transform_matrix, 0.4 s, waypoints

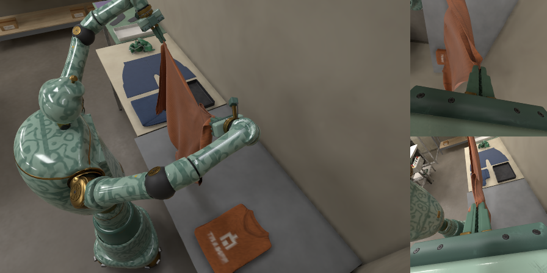R 526 -215 1505, -2 83 -55, 100 1 -2, 3. L 526 302 1556, 34 -39 -86, 94 15 30, 2. Base. Camera 177 -745 2193, 32 54 -78, 89 -46 4
right matrix: 0.010 1.000 -0.015 0.526 0.552 0.007 0.833 -0.215 0.833 -0.017 -0.552 1.505; gripper: 0.003
left matrix: -0.015 0.940 0.341 0.526 0.909 0.155 -0.388 0.302 -0.417 0.304 -0.856 1.556; gripper: 0.002
base: 0.000 0.000 0.000

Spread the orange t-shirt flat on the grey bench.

right matrix: 0.006 1.000 -0.012 0.509 0.551 0.007 0.835 -0.215 0.835 -0.012 -0.550 1.489; gripper: 0.002
left matrix: -0.011 0.938 0.345 0.509 0.908 0.154 -0.390 0.304 -0.419 0.309 -0.854 1.540; gripper: 0.001
